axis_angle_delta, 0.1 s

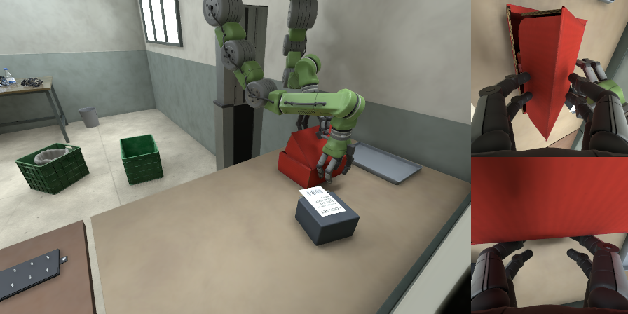R 560 -12 57, 0 12 -99, -3 99 12, 60, tips 19 -38 146, 18 38 147, -18 38 146, -18 -38 146. L 420 20 150, 44 -9 -89, 90 9 43, 60, tips 19 37 147, 18 -38 146, -18 -38 146, -18 37 147. Base. Camera 940 -636 488, -75 44 -50, 50 87 1

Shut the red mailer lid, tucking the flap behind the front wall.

right position: 0.0 0.0 0.0; rotation: -0.17 0.16 -0.97 0.1; gripper: 6.0; thumb: 0.0 0.0 0.0; index: 0.0 0.0 0.0; middle: 0.0 0.0 0.0; ring: 0.0 0.0 0.0
left position: -0.3 0.0 -1.6; rotation: -0.03 -1.00 -0.04 1.5; gripper: 5.6; thumb: 0.0 0.0 0.0; index: 0.0 0.4 0.0; middle: 0.0 0.0 0.0; ring: 0.0 0.0 0.0
base: 0.0 0.0 0.0
